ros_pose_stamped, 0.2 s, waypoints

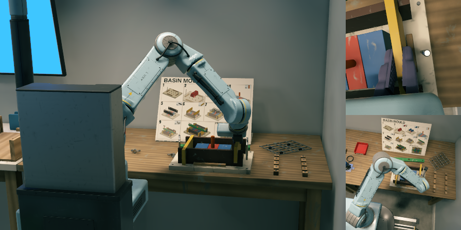R 444 -397 94, 67 0 -74, 0 -100 0, 11. Base. Camera -1351 -539 631, 95 21 -24, 21 -98 -2
pose: {position: {x: 0.4441, y: -0.3968, z: 0.0938}, orientation: {x: -0.934, y: -0.001, z: -0.358, w: 0.001}}
gripper: {position: 0.0110}
base: {forward: 0.0000, left: 0.0000, turn_left: 0.000}

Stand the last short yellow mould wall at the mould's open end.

pose: {position: {x: 0.4441, y: -0.3968, z: 0.0838}, orientation: {x: -0.934, y: -0.002, z: -0.358, w: 0.001}}
gripper: {position: 0.0002}
base: {forward: 0.0000, left: -0.0001, turn_left: 0.000}
